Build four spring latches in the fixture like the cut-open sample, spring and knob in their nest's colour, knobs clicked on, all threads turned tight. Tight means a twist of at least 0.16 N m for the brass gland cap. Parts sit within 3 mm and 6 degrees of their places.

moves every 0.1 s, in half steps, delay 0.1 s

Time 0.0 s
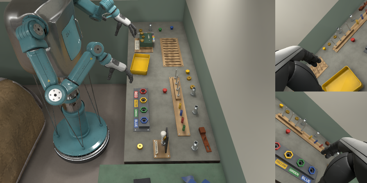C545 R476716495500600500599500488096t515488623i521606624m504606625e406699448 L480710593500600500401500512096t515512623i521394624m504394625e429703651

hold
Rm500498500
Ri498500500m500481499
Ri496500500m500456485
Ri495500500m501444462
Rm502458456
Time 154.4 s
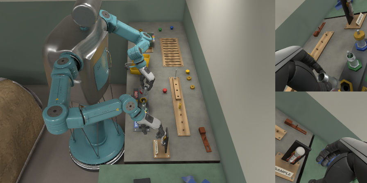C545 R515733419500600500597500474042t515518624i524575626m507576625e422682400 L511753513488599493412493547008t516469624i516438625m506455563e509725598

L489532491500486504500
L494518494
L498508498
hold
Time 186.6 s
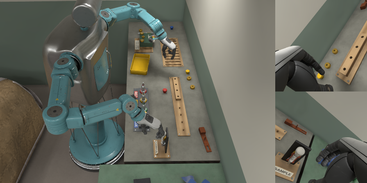C545 R515733419500600500597500474042t515518624i524575626m507576625e422682400 L553743581499600499406500534016t515475625i515431626m506457574e490697652

L546496573502484500500
L532498552502488498500
L518500527
hold
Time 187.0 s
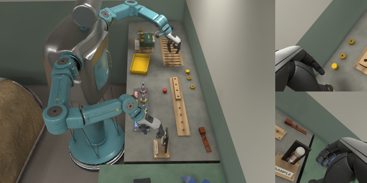C545 R515733419500600500597500474042t515518624i524575626m507576625e422682400 L560742593500600500403500526016t515475625i515431626m506457574e488695654

hold
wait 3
L498500498
hold
hold
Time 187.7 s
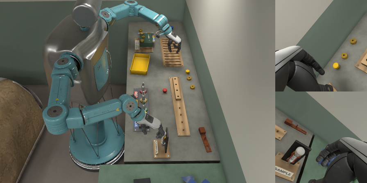C545 R515733419500600500597500474042t515518624i524575626m507576625e422682400 L560742593500600500403500526016t515475625i515431626m506457574e488695654

hold
R500502500 L500502500
Re500492502 Le502490498
R500502500e500482502 L502502500e500484496
Re502476504 L502500500e500480494
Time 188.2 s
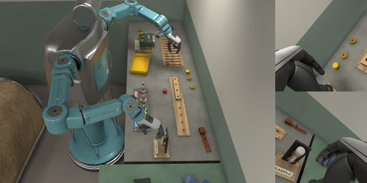C545 R515733419500600500597500474042t515518624i524575626m507576625e422681400 L560742592500600500403500526016t515475625i515431626m506457574e488694654

Re502474504 Le498478494
Re502470504 Le498476494
Re502470504 Le498476494
Re502472504 L498500500e498478494
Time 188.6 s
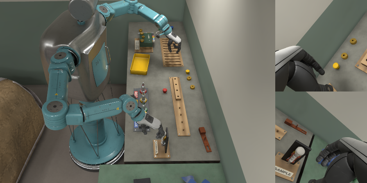C545 R515733419500600500597500474042t515518624i524575626m507576625e422676401 L561742592500600500403500526016t515475625i515431626m506457574e487690653

R500500500e502478504 Le500480496
R500498500e502484502 Le500486496
R500498500e502494502
Re498496500
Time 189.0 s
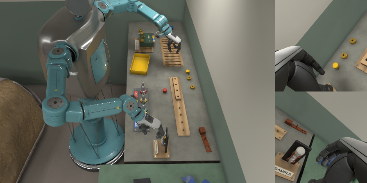C545 R515733419500600500597500474042t515518624i524575626m507576625e423671402 L560742592500600500403500526016t515475625i515431626m506457574e487686652

L500498500
hold
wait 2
Lt500501500i500498500m500499502
Lt500510501i501488501m500498514
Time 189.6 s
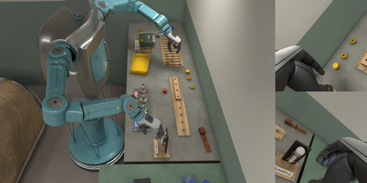C545 R515733419500600500597500474042t515518624i524575626m507576625e423671402 L560742592500600500403500526016t515475625i515431626m506457574e487685652

Lt500523501i504475501m499488534
Lt500532499i504472499m498458546
Lt500528497i506478498m500440536
Li506486497m502455517
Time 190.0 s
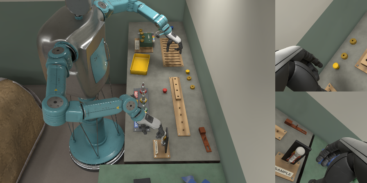C545 R515733419500600500597500474042t515518624i524575626m507576625e423671402 L560742592500600500403500526067t515500625i519405627m504434617e487685652

Lm502473502
hold
Lm500494500
hold
